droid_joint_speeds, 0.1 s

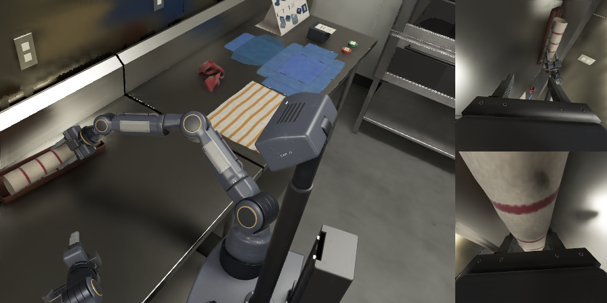R joints 21 60 32 51 -23 33 -88, 788 -230 86, 67 35 -65, -74 29 -61, 58. L joints 69 47 85 122 -44 17 -97, 475 109 158, 52 -74 -43, 51 -14 85, 72. Torso joints 522. Base. Camera 5 654 1160, 15 -73 -67, -94 -31 12

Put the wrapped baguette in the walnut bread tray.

[0.00, 0.00, 0.00, 0.00, 0.00, 0.00, 0.00, 0.50, 0.00, 0.00, 0.00, 0.00, 0.00, 0.00, 0.00, 0.35, 0.000, 0.000, 0.000, 0.00]
